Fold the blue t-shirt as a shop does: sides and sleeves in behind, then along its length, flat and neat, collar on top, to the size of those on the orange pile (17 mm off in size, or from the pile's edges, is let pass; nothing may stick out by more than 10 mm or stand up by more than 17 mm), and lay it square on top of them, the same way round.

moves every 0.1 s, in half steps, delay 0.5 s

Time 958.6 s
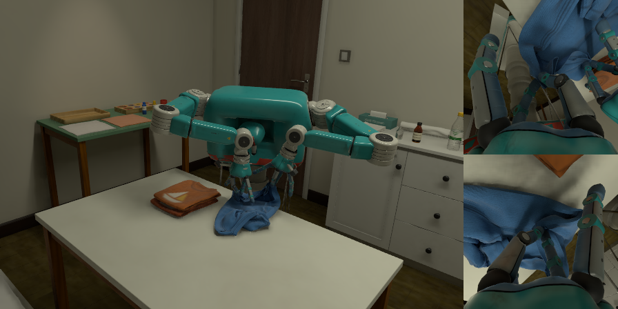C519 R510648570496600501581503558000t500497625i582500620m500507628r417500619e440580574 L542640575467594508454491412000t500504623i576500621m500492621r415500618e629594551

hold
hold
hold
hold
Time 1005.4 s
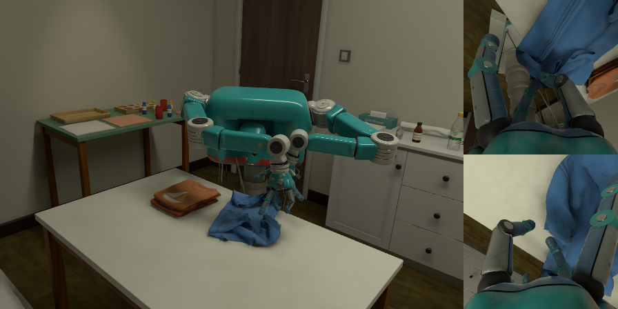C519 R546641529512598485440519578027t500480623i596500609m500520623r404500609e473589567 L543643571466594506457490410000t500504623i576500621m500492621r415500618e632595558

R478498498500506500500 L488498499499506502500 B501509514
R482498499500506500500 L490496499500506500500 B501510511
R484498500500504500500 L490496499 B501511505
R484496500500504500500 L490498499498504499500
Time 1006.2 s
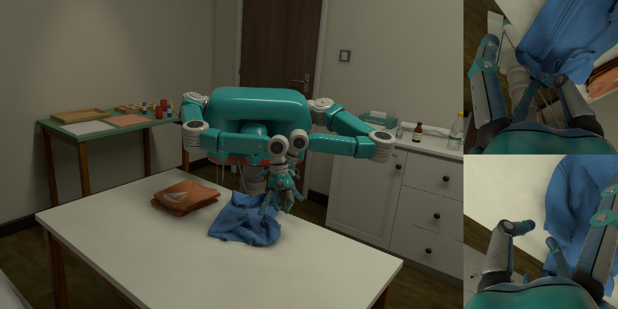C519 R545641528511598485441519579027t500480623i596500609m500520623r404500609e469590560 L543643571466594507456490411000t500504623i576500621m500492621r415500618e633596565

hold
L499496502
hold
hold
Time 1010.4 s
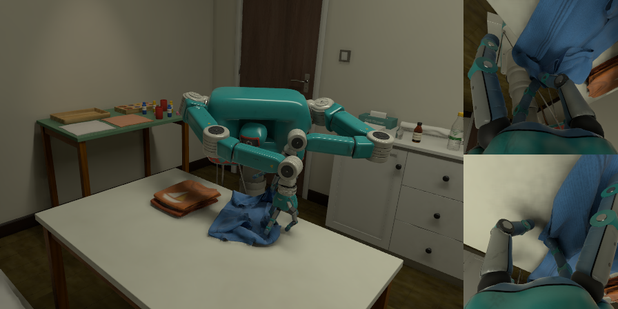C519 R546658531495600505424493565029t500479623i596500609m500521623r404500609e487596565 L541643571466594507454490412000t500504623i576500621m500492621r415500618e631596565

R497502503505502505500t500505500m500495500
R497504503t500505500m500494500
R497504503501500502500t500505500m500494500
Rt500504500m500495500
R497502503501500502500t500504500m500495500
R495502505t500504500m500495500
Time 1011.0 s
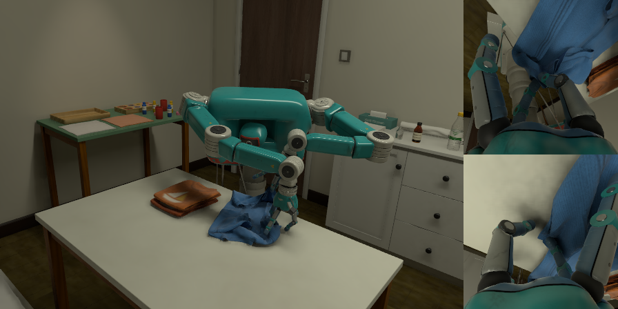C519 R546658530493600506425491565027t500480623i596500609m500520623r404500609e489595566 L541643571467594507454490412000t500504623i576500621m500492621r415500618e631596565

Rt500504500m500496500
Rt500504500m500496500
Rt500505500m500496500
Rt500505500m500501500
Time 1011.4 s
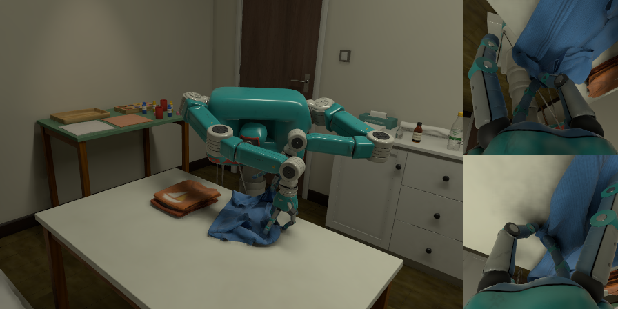C519 R546658531491599508425488565013t500487623i596500609m500514623r404500609e490595566 L541643571466594507454490412000t500504623i576500621m500492621r415500618e631596565

Rt500505500
Rt500505500
Rt500505500
Rt500504498m500497499
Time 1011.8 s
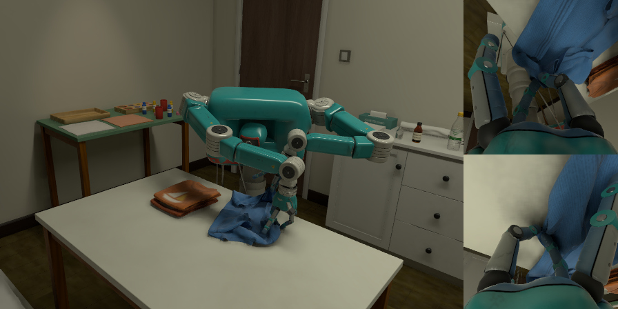C519 R545658532490599509425487565005t500491623i596500609m500509623r404500609e489595566 L541643571466594507454490412000t500504623i576500621m500492621r415500618e631596565

Rt500510492i498500502m500485492r503500503
Rt500517487i495500504m500476484r505500504
Rt500518486i494500505m500475481
Rt500517487i495500504m500476482r505500504
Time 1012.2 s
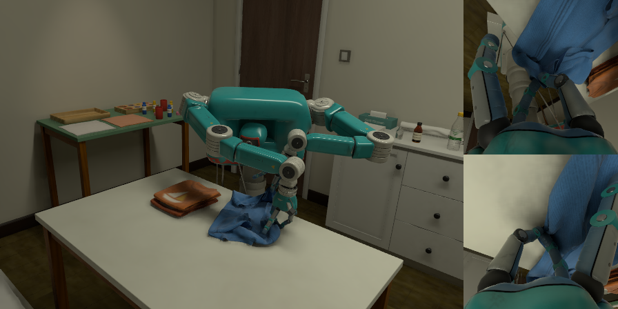C519 R545658532490599509425487565000t500497623i596500609m500509622r404500609e490596566 L541643571466594507454490412000t500504623i576500621m500492621r415500618e631596565

Ri495500504r505500504
Ri495500504r506500504
R500498500i494500504r506500504
R499494502500502500500r506500504
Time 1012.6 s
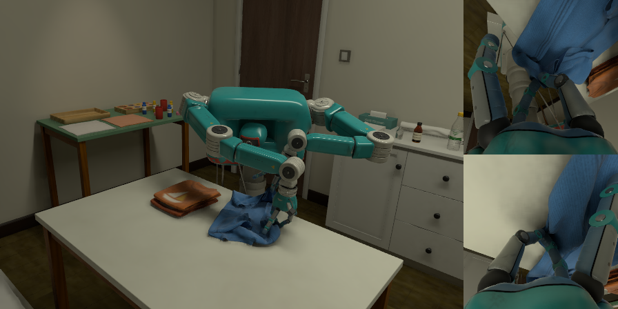C519 R545658532490599509425487565000t500500622i595500610m500507621r406500610e490596566 L541643571466594507454490412000t500504623i576500621m500492621r415500618e631596565

R499490502498504499500r506500503
R498484501497504497500i497500502r505500503
R498480501497504497500i496500502
R498480501499504498500r504500502
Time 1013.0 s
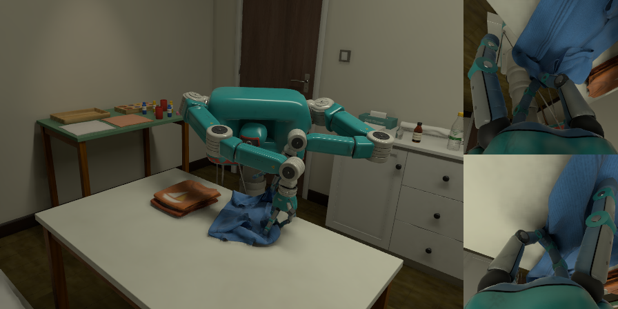C519 R545658532490599509425487565000t500500622i589500615m500507621r412500615e490596566 L541643571466594507454490412000t500504623i576500621m500492621r415500618e631596565

R499478502497506497500r503500501
R498476501495508496500i497500501
R496476499495510495500i497500501r502500501
R496476499495510495500i496500502r502500501
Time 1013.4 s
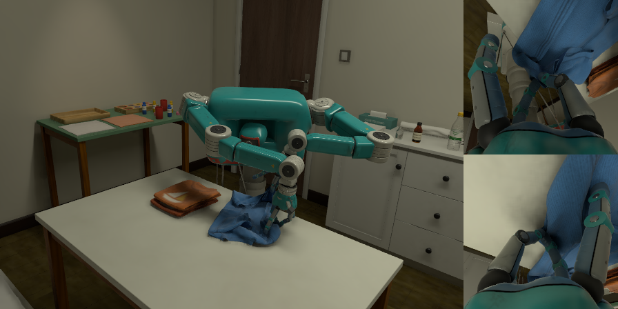C519 R545657532491599508427488567000t500500622i584500618m500507621r419500620e488595565 L541643571466594507454490412000t500504623i576500621m500492621r415500618e631596565

R496478499495510495500
R496480499495510495500
R496484501497510497500t500511492i495500502m500483489r505500502
R496486499497508497500t500504497i494500503m500493496r506500502
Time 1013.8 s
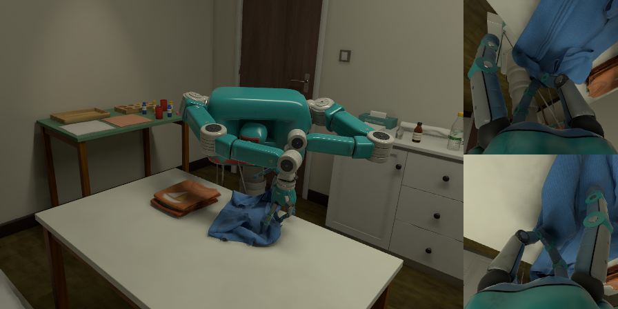C519 R544652531494600505430492571000t500500622i579500620m500507621r423500621e484593563 L541643571466594507454490412000t500504623i576500621m500492621r415500618e631596565

R498488499499506498500t500500499i497500501m500499500r503500501
R498492499499504498500t500500499i505500498m500500499r494500498
R499494502i510500495r490500495
R499496502i511500494m500499499r489500495
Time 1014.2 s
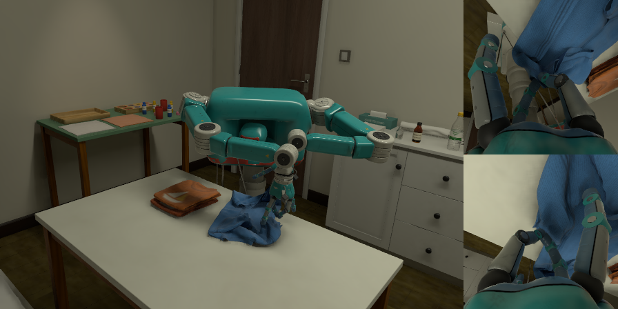C519 R544648531498600502435497576000t500500622i576500622m500507621r424500622e479592562 L541643571466594507454490412000t500504623i576500621m500492621r415500618e631596565

Ri508500495r492500495
Rt500498501i517500488m500503502r483500488
Rt500491501i512500492m500507502r489500492
R499496502500504500500t500482501m500514502r490500493
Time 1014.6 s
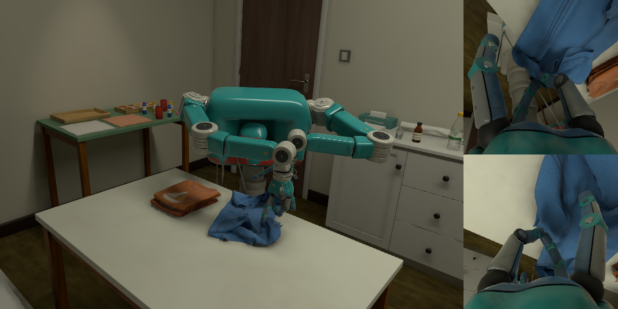C519 R543646530500600500439500579000t500497622i573500623m500508622r428500623e477592561 L541643571466594507454490412000t500504623i576500621m500492621r415500618e631596565

R500496500500508500500t500483500i505500496m500512501r495500496
R500494500500512500500t500489500m500508500
R500494500499516502500
R500494500499520502500m500501500r499500499
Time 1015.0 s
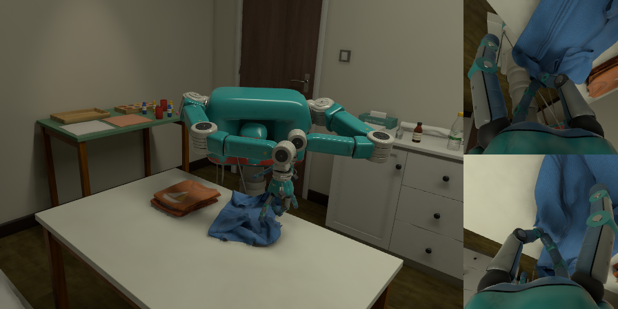C519 R543646530500600500439500579000t500497622i585500617m500509622r415500617e477592561 L541643571466594507454490412000t500504623i576500621m500492621r415500618e631596565

R501494498500522500500
R501492498498526499500t500501500m500499500
R500494500498528499500
R500494500500528500500
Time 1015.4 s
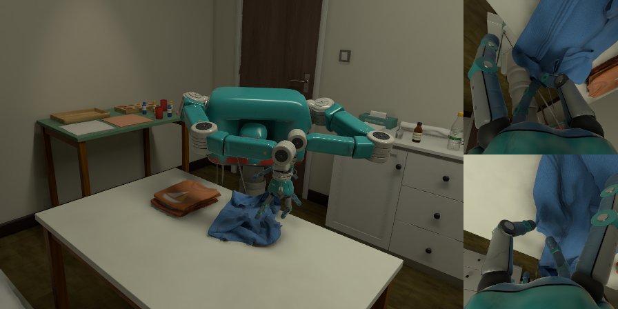C519 R543645530500600500444500583028t500479623i595500609m500521623r405500609e477591561 L541643571466594507454490412000t500504623i576500621m500492621r415500618e631596565

R499496498500528500500
R501496498500528500500
R500496500500528500500
R500496500499528502500e501496502
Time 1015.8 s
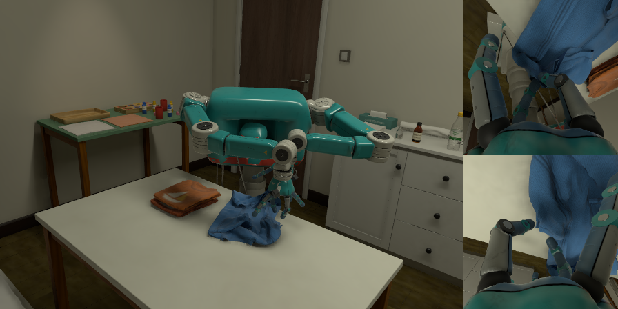C519 R543645529499600500459500591030t500478623i596500609m500522623r404500609e478591561 L541643571466594507454490412000t500504623i576500621m500492621r415500618e631596565

R498498499499528502500
R499502498500524500500
R499506498500520500500
R498510499499518502500
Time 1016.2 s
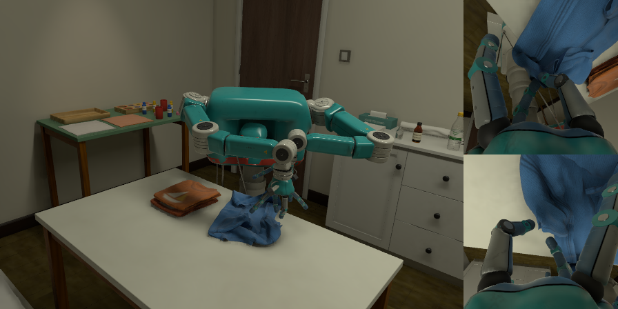C519 R543644528499600500479499598028t500479623i596500609m500521623r404500608e478591561 L541643571466594507454490412000t500504623i576500621m500492621r415500618e631596565

R498514499498518501500
R500516500498518501500
R500516500499516502500
R499518502
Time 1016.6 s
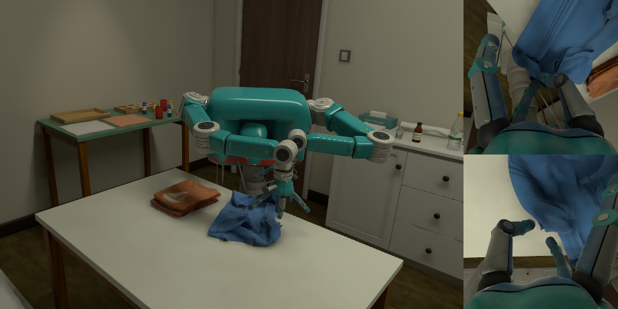C519 R543644528498600501498499600028t500479623i596500609m500521623r404500608e479591562 L541643571466594507454490412000t500504623i576500621m500492621r415500618e631596565

R499518502500502500500
R499516502
R499516502
R499516502
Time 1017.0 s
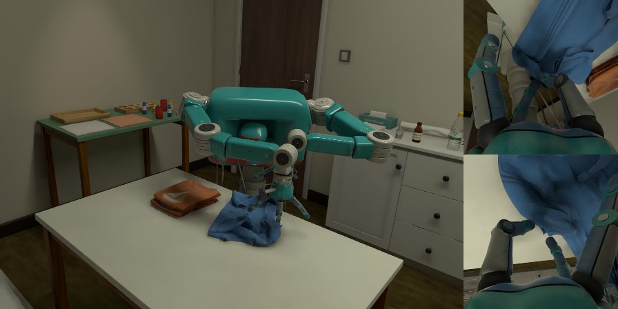C519 R542648527497600500514500599028t500479623i596500609m500521623r404500608e480593562 L541643571467594507454490412000t500504623i576500621m500492621r415500618e631596565

R499512502
R499508502
R500506500
hold
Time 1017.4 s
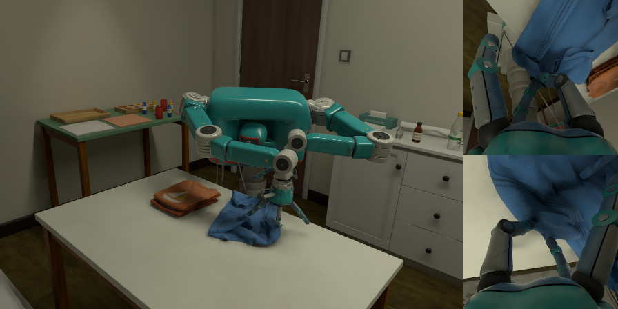C519 R542653527496600501518500598028t500479623i596500609m500521623r404500608e481595563 L541643571467594507454490412000t500504623i576500621m500492621r415500618e631596565

R501498502
hold
hold
hold
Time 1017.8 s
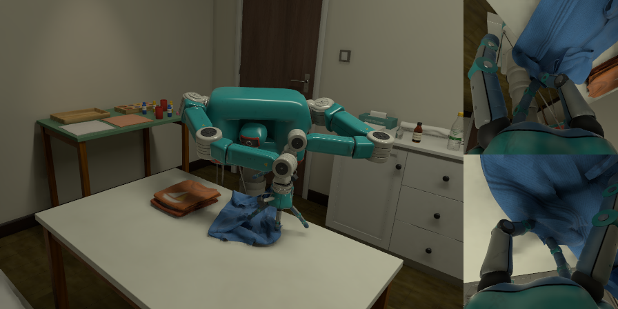C519 R542656527496600501518500598028t500479623i596500609m500521623r404500608e481597563 L541643571466594507454490412000t500504623i576500621m500492621r415500618e631596565

hold
hold
R499500502
R499502502
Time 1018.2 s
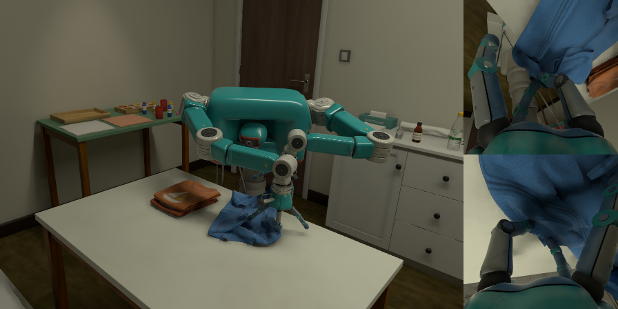C519 R542657527496600501518500598028t500479623i596500609m500521623r404500608e481597563 L541643571466594507454490412000t500504623i576500621m500492621r415500618e631596565

R499504502
R499504502
R500506500
hold
Rm500502501
hold
Rm500502502
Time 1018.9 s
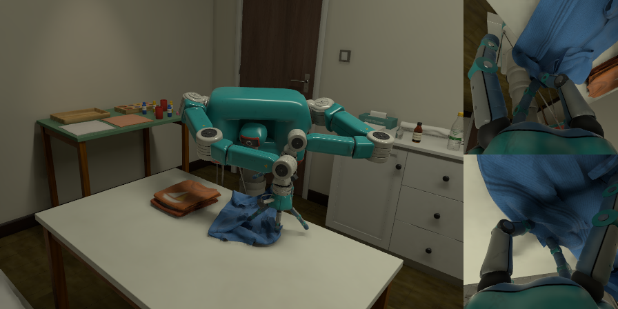C519 R542657528496600501518500598027t500479623i596500609m500520623r404500608e481598564 L541643571466594507454490412000t500504623i576500621m500492621r415500618e631596565

Rm500503502
hold
R498504501m500503502
hold
Rt500499501m500504503
Rt500503501m500499502
Rt500505500m500497501
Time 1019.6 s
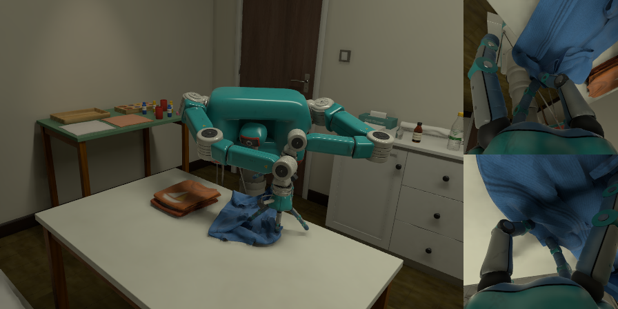C519 R542658528496600501518500598026t500480623i596500609m500519622r404500608e482598564 L541643571466594507454490412000t500504623i576500621m500492621r415500618e631596565

R498504499t500506500m500496501
R498504499t500506499m500496500
Rt500505500m500496501
Rt500505500m500496501
Rt500505500m500496501
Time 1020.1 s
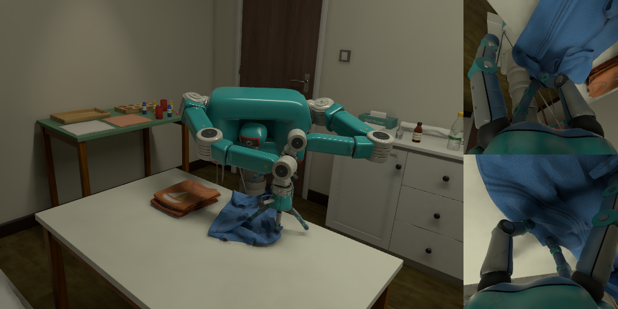C519 R542658528496600501518500598026t500480624i596500609m500519623r404500608e481598564 L541643571466594507454490412000t500504623i576500621m500492621r415500618e631596565

Rt500505500m500496501
Rt500506499m500495500
Rt500506499m500499500
Rt500506499m500501500
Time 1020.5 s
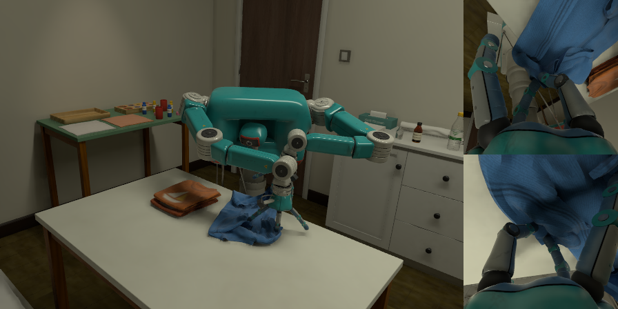C519 R542658528496600501518500598015t500486623i596500609m500514623r404500608e481598564 L541643571466594507454490412000t500504623i576500621m500492621r415500618e631596565

Rt500505497m500494497
Rt500513492i496500503m500481489r503500503
Rt500519485i495500504m500471479r505500504
Rt500521484i495500504m500470477
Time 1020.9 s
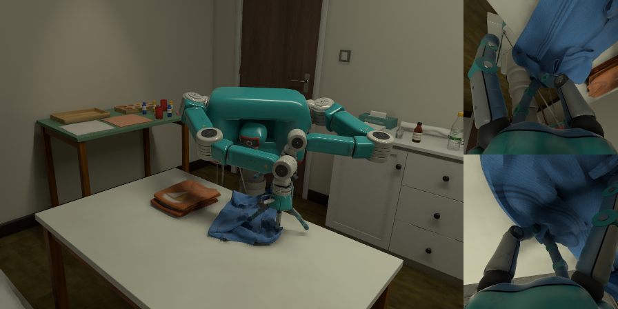C519 R542657528496600501518500598005t500491624i596500609m500509623r404500608e481598564 L541643571466594507454490412000t500504623i576500621m500492621r415500618e631596565

Ri495500504r505500504
Ri495500504r505500504
R499504502i494500504r505500504
Ri494500504r506500504
Ri494500504r506500504
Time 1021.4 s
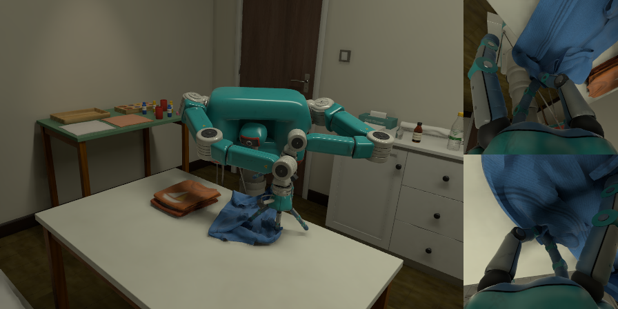C519 R542658527496600501518500598001t500494623i593500611m500508622r406500610e481598564 L541643571466594507454490412000t500504623i576500621m500492621r415500618e631596565

Ri494500503r506500504
Ri494500503r506500503
Ri495500503r504500502
Ri495500503
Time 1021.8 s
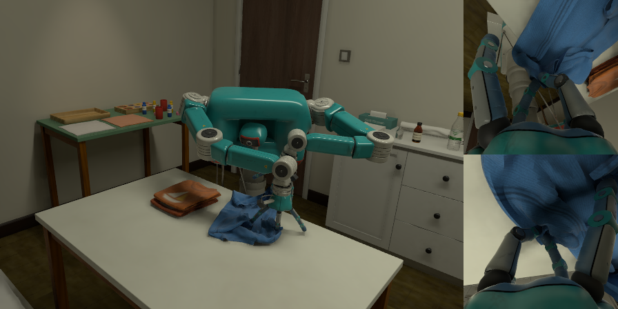C519 R542658527496600501518500598000t500494623i588500615m500507622r412500615e481598564 L541643571466594507454490412000t500504623i576500621m500492621r415500618e631596565

Ri496500502r503500501
Ri498500501
Ri499500500r503500501
Ri499500500r502500501
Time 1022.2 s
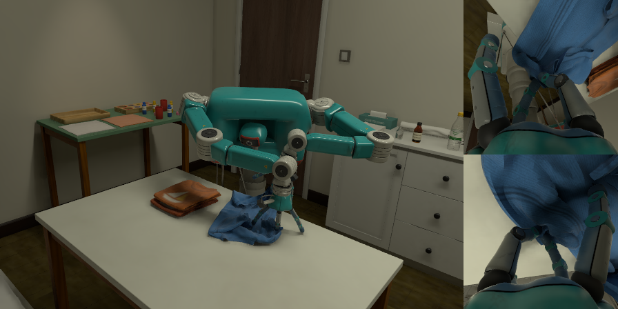C519 R542658527496600500518500598000t500494623i582500619m500507622r417500619e481598564 L541643571466594507454490412000t500504623i576500621m500492621r415500618e631596565

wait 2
R499498502
hold
R499496502
R501490502
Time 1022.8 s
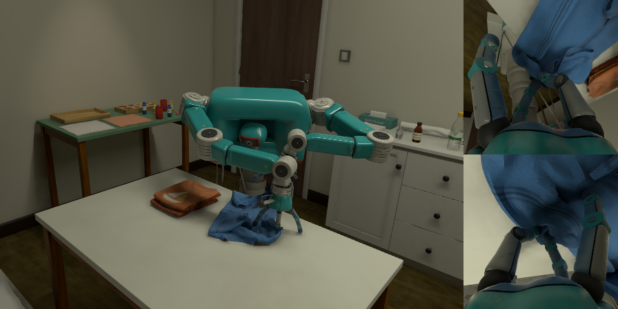C519 R542658527496600500518500598000t500494623i575500622m500507622r424500622e481598564 L541643571466594507454490412000t500504623i576500621m500492621r415500618e631596565

R502484501
R502480501
R502478501
R502476501
R500476500501502498500
R499476502
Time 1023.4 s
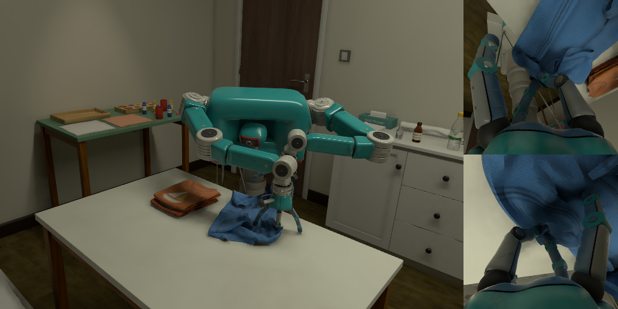C519 R542657528496600501518500598000t500494623i575500622m500507622r424500622e481598564 L541643571466594507454490412000t500504623i576500621m500492621r415500618e631596565

R499476502500500500500
R500478500
R500480500
R498484499
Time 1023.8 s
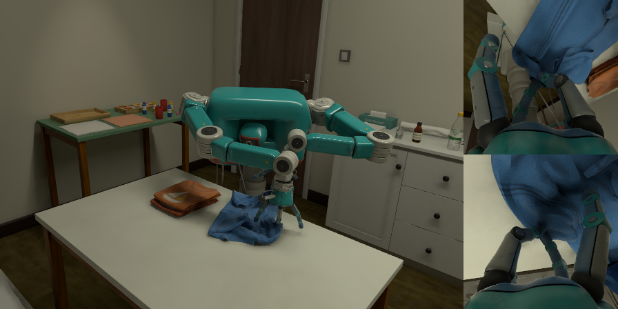C519 R543653527496600501518500598000t500494623i575500622m500507622r424500622e482596563 L541643571466594507454490412000t500504623i576500621m500492621r415500618e631596565

R500486500
R500490500
R499494502
R499496502
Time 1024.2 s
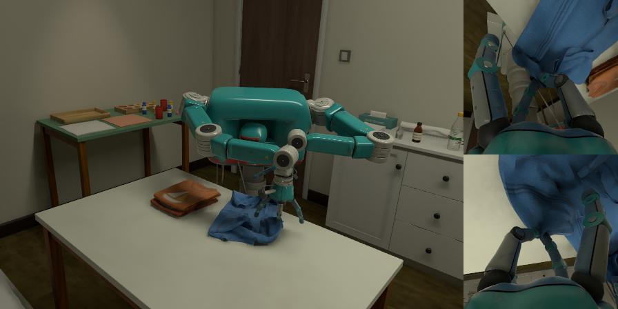C519 R543648527497600501518500598000t500494623i575500622m500507622r424500622e481594562 L541643571466594507454490412000t500504623i576500621m500492621r415500618e631596565

hold
hold
R502494501
R504492499499498498500
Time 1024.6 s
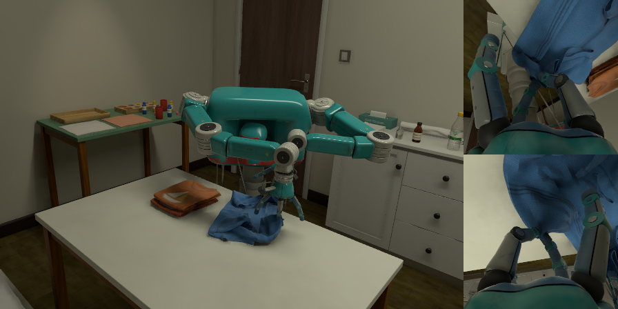C519 R543646527497600501518500598000t500494623i575500622m500507622r424500622e481592562 L541643571466594507454490412000t500504623i576500621m500492621r415500618e631596565

R509488498497498497500
R509486496495498496500
R512484495493496494500
R512482493493496494500
R513482491493496494500
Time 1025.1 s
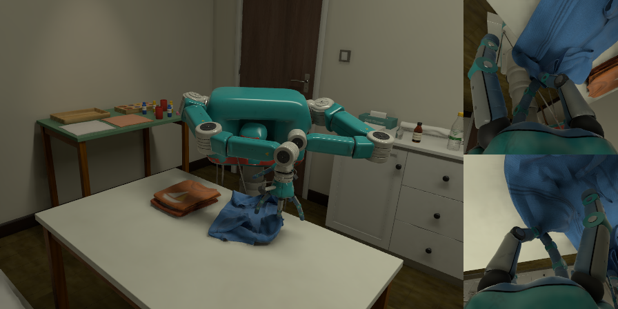C519 R543645527497600501518500598000t500494623i575500622m500507622r425500622e481592562 L541643571466594507454490412000t500504623i576500621m500492621r415500618e631596565

R515482492494496492500
R514482494494496492500
R514480494492494492500
R514482494492494492500
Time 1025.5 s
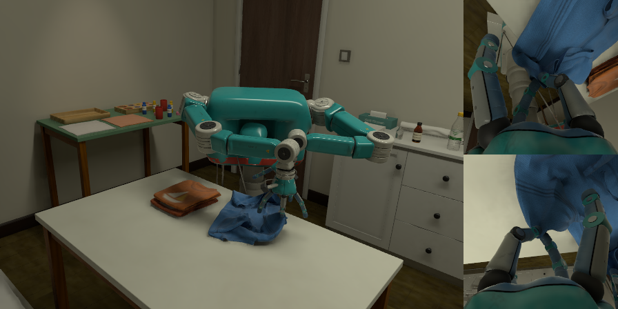C519 R545643525501600497516503599000t500494623i575500622m500507622r425500622e481591562 L541643571466594507454490412000t500504623i576500621m500492621r415500618e631596565

R514482494491496493500
R515484492491496493500
R515484492493496494500
R512484493493496494500
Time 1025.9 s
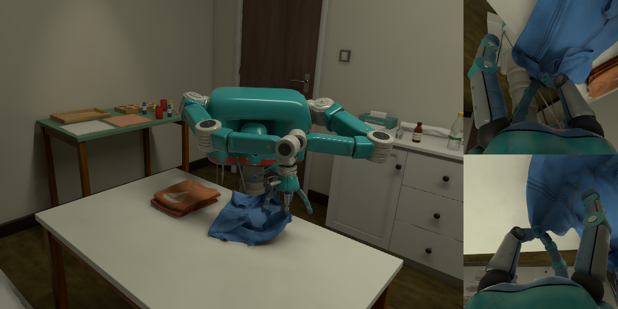C519 R549639523506600492513507599000t500494623i575500622m500507622r425500622e481590562 L541643571466594507454490412000t500504623i576500621m500492621r415500618e631596565

R514484494491496493500
R512486495491496495500
R510488494493496496500
R508490494495496496500
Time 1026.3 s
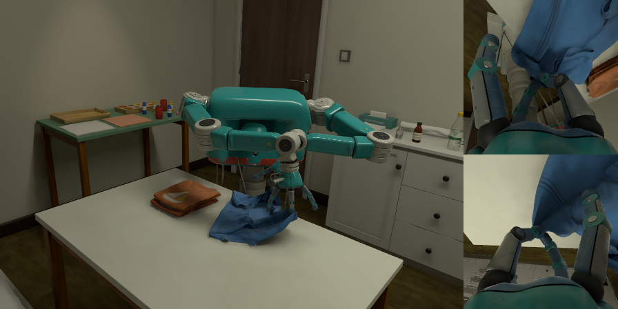C519 R552636521512598487510512599000t500494623i575500622m500507622r425500622e481588562 L541643571466594507454490412000t500504623i576500621m500492621r415500618e631596565

R507490496495498496500
R506492500497498497500
R504494499497498497500
hold
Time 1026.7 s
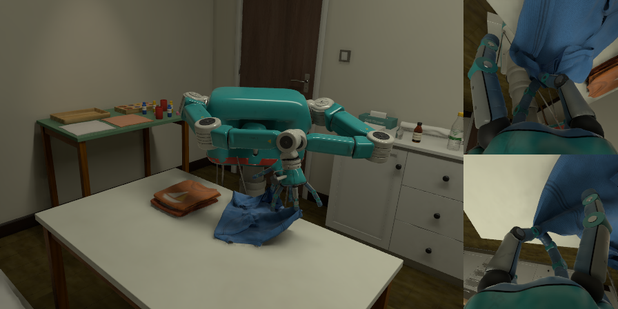C519 R555634519516597481508518598000t500494623i575500622m500507622r425500622e481588562 L541643571466594507454490412000t500504623i576500621m500492621r415500618e631596565

R499496502
hold
hold
hold
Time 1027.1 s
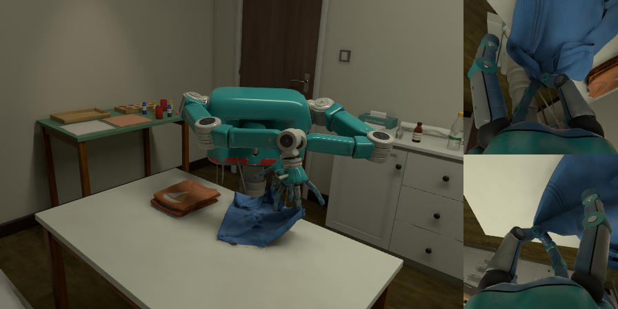C519 R556632518519596479506520598000t500494623i575500622m500507622r425500622e481587562 L541643571466594507454490412000t500504623i576500621m500492621r415500618e631596565

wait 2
R498496501502500501500
R493496502503502503500
R489494503503502503500
R486494504503502503500
R482494503505502504500
R480494505507502506500
